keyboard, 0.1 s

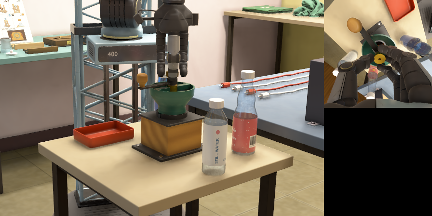R 32 284 1364, 0 100 0, -2 0 100, 25, tips 0 -21 175, 30 8 173, 0 28 179, -30 8 173. Camera 1318, 0 27 96, 100 -1 0

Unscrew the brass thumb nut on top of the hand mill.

> r1 w1 e1 x15 thumb 0 -4 2 middle 0 5 2
